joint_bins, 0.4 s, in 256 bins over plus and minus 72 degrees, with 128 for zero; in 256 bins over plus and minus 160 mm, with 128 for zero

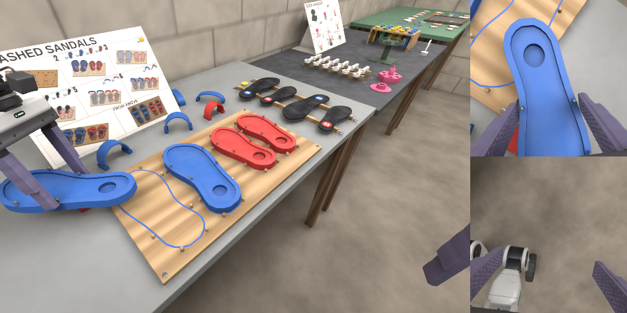R joints 115 67 -97 127 -73 97 -120, 339 -270 120, 0 0 -100, 0 -100 0, 128. L joints 90 88 -80 102 -71 100 -60, 350 427 92, -8 -28 -96, -97 -21 14, 84. Torso joints 278. Base. Camera 151 22 435, 72 20 -66, 26 -96 0

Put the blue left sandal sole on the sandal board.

128 128 128 128 128 128 128 255 131 100 118 127 126 129 100 149 128 128 128 128
